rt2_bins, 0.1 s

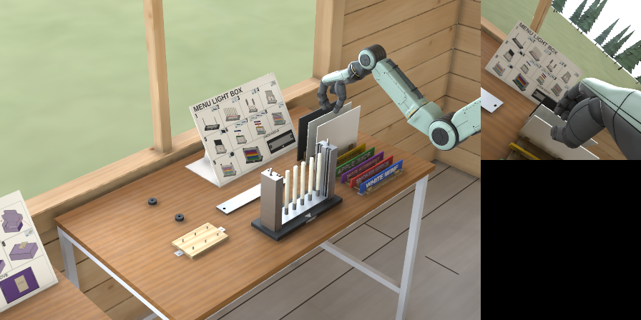R 291 -680 256, 2 -6 -100, 27 -96 6, 23, tips 20 35 148, 31 77 150, 8 77 150, -14 48 80. Base. Camera 1550 1085 1344, -39 -76 -52, -89 46 -1

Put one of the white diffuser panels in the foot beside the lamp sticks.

0 115 120 122 128 128 128 204 128 128 128 128 128 128 128 128 128 128 128 128 128 128 128
